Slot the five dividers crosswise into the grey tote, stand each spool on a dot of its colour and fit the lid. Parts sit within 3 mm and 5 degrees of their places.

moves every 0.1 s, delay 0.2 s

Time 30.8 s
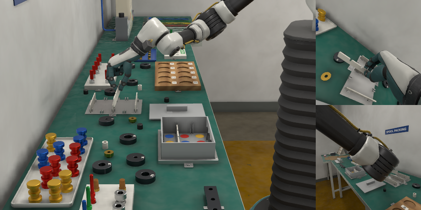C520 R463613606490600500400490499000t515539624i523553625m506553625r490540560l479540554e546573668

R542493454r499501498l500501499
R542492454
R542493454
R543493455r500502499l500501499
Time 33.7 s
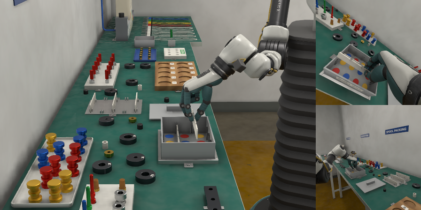C520 R520615543489599491401489497000t514539624i523553625m506553625r490543556l478542551e591588615

R502505499504500500500
R502505499504500500500
R502504499503500500500
R501505499
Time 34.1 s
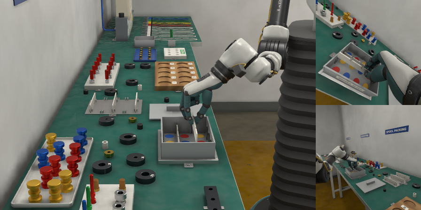C520 R520617543489599494401488497000t514539624i523553625m506553625r490543556l478542551e591588615

R501505500
R501504500
R501501501
hold
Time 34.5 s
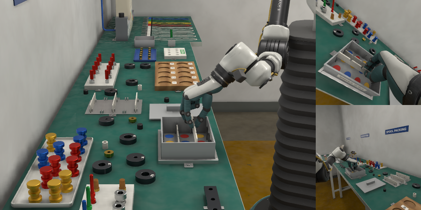C520 R520620543489599496401488496000t514539624i523553625m506553625r490543556l478542551e591587614

hold
R501503501t500510497m500495497
R501508501
R501514501
R501515500
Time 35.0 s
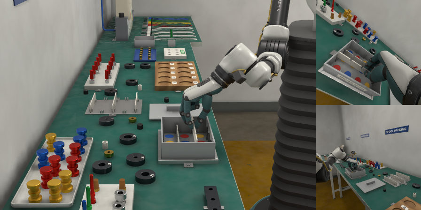C520 R520620543489599496401488496000t514539624i523553625m506552625r490543556l478542551e591587614

R501513500
R501509500
hold
hold
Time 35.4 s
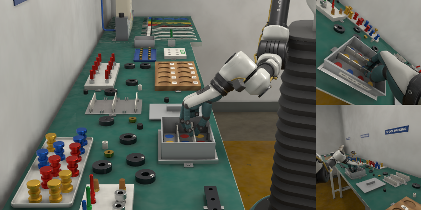C520 R520626543489599496401488496000t514539624i523553625m506553625r490543556l478542551e591588615

hold
Rt500507498i499497499m500496499
Rt500503499i500499499m500499499
Rt500499500i500501500m500501500
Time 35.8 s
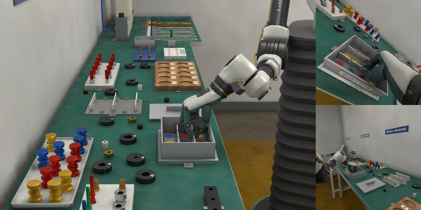C520 R520628542489599496401488496000t514539624i524554625m506553625r490543556l478542551e591588615

Rt500497500i500503500m500503500
Rt500495500i500505500m500505500
hold
Rt500498500i500504500m500504500r500499502l500499502
Rt501499500m500503500r500498506l501497503
R502497501r500499505l501498505
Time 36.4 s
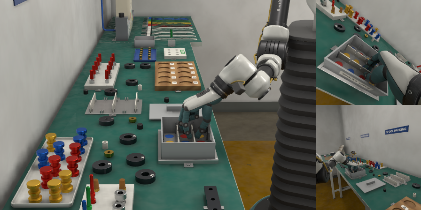C520 R520628542489599496401488496009t514534624i524559625m506558625r490543556l478542551e591588615

R502489501r500499503l500499503
R502480501r500500502l500500502
R501468500r500500502l500500502
R500463502r500500502
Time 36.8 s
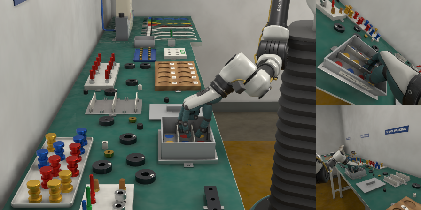C520 R520626543489599496401488496012t515534624i523560625m506560625r490541561l478539556e592588615

R493466513501500500500r500500502
R485477528r500500502l500500502
R476489542501501500500r500500502
R472495549
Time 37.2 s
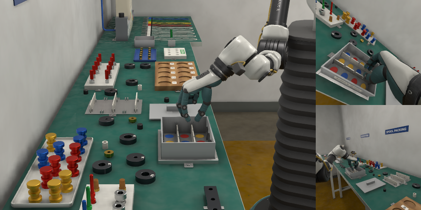C520 R518614545489599496401488496012t515534624i523560625m506560625r490541564l478539557e591587614

R470498552501501499500r500499501l501500501
R470499553r500499501
R470500553501501499500
R470500553
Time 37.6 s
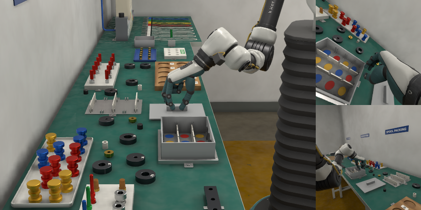C520 R508613563489599497401489497012t515534624i523560625m506560625r490541566l479539559e582591627

R470500553501501500500
R471500552501501500500
R470501553
R470501553501501500500
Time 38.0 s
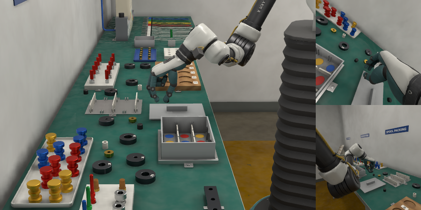C520 R496614583490599498401490498012t515534624i523560625m506560625r490540566l479539560e569591647

R470501553
R470500552501501499500
R472501548
R476502541
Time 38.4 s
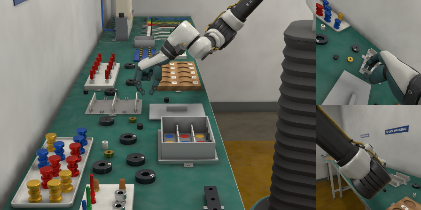C520 R485615603490600499400490499012t515534624i523560625m506560625r490540566l479539560e556581671

R484505528
R492508516
R497508506500501500500
R500506502
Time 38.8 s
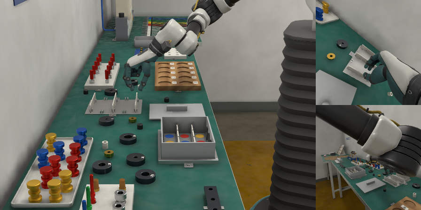C520 R476617617491600499400491499012t515534624i523560625m506560625r490540566l479539560e545562689

R500503500
hold
hold
R501498500
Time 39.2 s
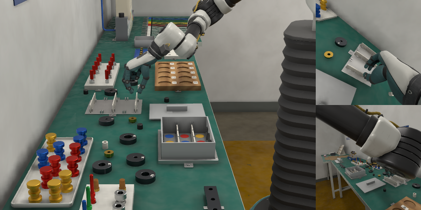C520 R476620618491600500400491500012t515534624i523560625m506560625r490540566l479539560e545563689

hold
R502502500
R502510500
R502517500
R502519500
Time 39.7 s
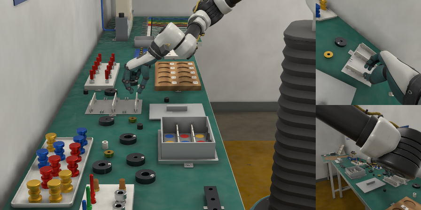C520 R476620618491600500400491500012t515534624i523560625m506560625r490540566l479539560e546563689

R502515499
R501508499501500501500
hold
hold
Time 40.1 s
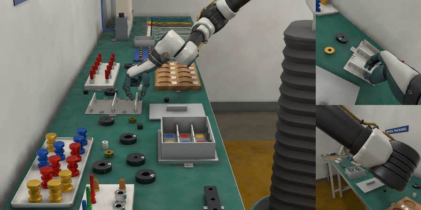C520 R476627618491600499400491500012t515534624i523560625m506560625r490540566l479539560e550570686

hold
Rt500504500i500496500m500495500
hold
Rm500495500
Rt500504500i500496500m500495500
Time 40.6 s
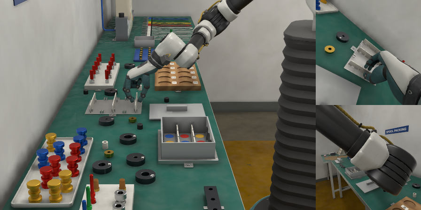C520 R476627618491600500400491500011t515534624i523560625m506560625r490540566l479539560e551572685

Ri500496500m500495500
Rt500504500i500496500
Rt500501500i500498500m500499499
Rt500505498m500497498r500500499l500500499
